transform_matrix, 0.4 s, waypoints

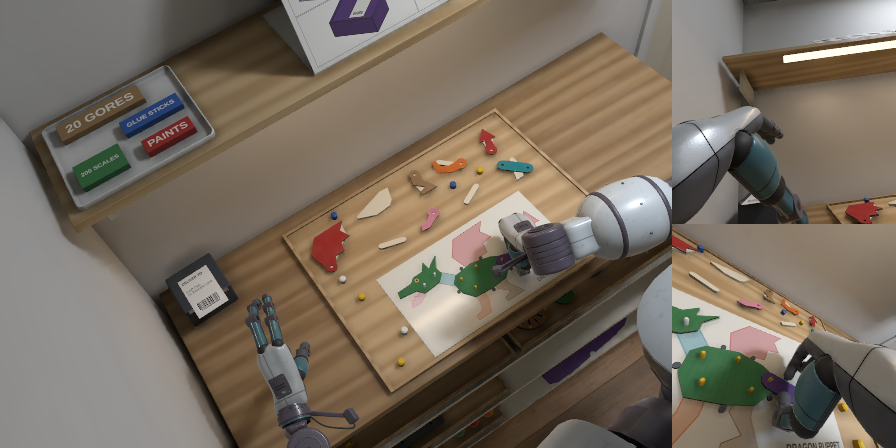R 493 -237 17, -1 -7 -100, 86 -51 2, 12, tips 24 34 134, 26 79 135, 9 55 82. L 661 268 171, 74 -54 -40, -52 -9 -85, 119, tips 22 14 152, 30 -130 154, 6 -130 154. Base. Camera 26 432 1402, 50 -27 -83, -65 -74 -16
right matrix: 0.507 0.862 -0.013 0.493 0.860 -0.507 -0.065 -0.237 -0.063 0.022 -0.998 0.017; gripper: 0.012; thumb: 0.024 0.034 0.134; index: 0.026 0.079 0.135; middle: 0.009 0.055 0.082
left matrix: -0.421 -0.524 0.741 0.661 -0.837 -0.092 -0.540 0.268 0.351 -0.847 -0.399 0.171; gripper: 0.119; thumb: 0.022 0.014 0.152; index: 0.030 -0.130 0.154; middle: 0.006 -0.130 0.154
base: 0.000 0.000 0.000

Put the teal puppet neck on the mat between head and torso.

right matrix: 0.507 0.862 -0.013 0.493 0.860 -0.507 -0.061 -0.237 -0.059 0.020 -0.998 0.021; gripper: 0.016; thumb: 0.024 0.032 0.134; index: 0.025 0.083 0.135; middle: 0.009 0.054 0.092
left matrix: -0.413 -0.527 0.743 0.660 -0.840 -0.095 -0.534 0.268 0.352 -0.845 -0.403 0.170
base: 0.000 0.001 0.000
